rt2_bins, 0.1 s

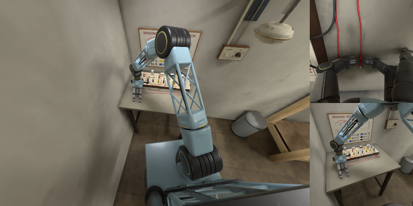R 725 267 1, -7 2 -100, -97 24 7, 3, tips 0 -16 154, 30 113 167, 0 10 157, -30 112 167. Base. Camera 12 195 787, 58 -7 -81, -12 -99 0

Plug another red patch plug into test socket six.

0 128 128 128 128 128 128 255 128 128 128 128 128 128 128 127 128 128 127 129 128 128 128
